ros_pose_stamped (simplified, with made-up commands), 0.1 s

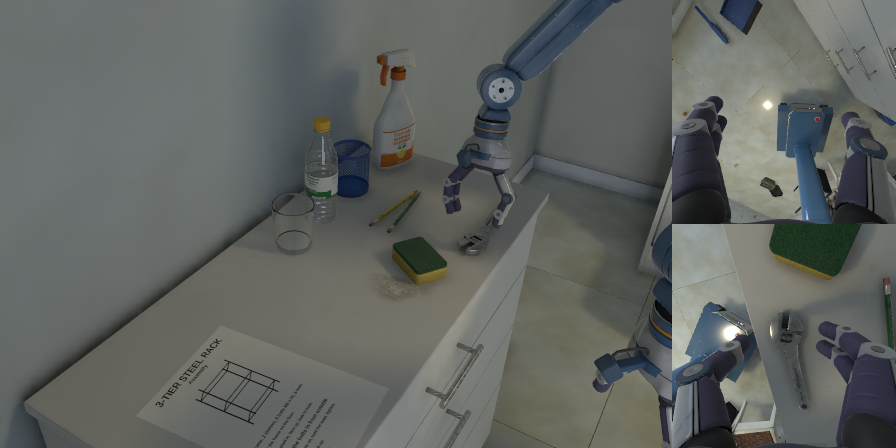R 609 -339 941, 11 18 -98, 58 -81 -8, 75, tips 0 -47 145, 12 45 146, -12 45 147. L 659 225 1017, 0 0 -100, 0 -100 0, 126, tips 0 75 145, 12 -74 147, -12 -74 147. Camera 1108 636 1623, -19 -81 -56, -98 22 2
right_pose: {position: {x: 0.6088, y: -0.3391, z: 0.9411}, orientation: {x: -0.948, y: -0.300, z: -0.082, w: 0.067}}
right_gripper: {position: 0.0747}
right_thumb: {thumb_x: 0.0000, thumb_y: -0.0466, thumb_z: 0.1455}
right_index: {index_x: 0.0115, index_y: 0.0455, index_z: 0.1464}
right_middle: {middle_x: -0.0115, middle_y: 0.0449, middle_z: 0.1469}
left_pose: {position: {x: 0.6586, y: 0.2247, z: 1.0169}, orientation: {x: -1.000, y: 0.000, z: 0.002, w: 0.000}}
left_gripper: {position: 0.1261}
left_thumb: {thumb_x: 0.0000, thumb_y: 0.0752, thumb_z: 0.1454}
left_index: {index_x: 0.0115, index_y: -0.0741, index_z: 0.1465}
left_middle: {middle_x: -0.0115, middle_y: -0.0741, middle_z: 0.1465}

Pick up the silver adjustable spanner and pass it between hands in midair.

right_pose: {position: {x: 0.6058, y: -0.3398, z: 0.9342}, orientation: {x: -0.933, y: -0.355, z: -0.041, w: 0.032}}
right_gripper: {position: 0.0751}
right_thumb: {thumb_x: 0.0000, thumb_y: -0.0463, thumb_z: 0.1455}
right_index: {index_x: 0.0115, index_y: 0.0458, index_z: 0.1464}
right_middle: {middle_x: -0.0115, middle_y: 0.0453, middle_z: 0.1469}
left_pose: {position: {x: 0.6589, y: 0.2245, z: 1.0168}, orientation: {x: -1.000, y: 0.000, z: 0.001, w: 0.000}}
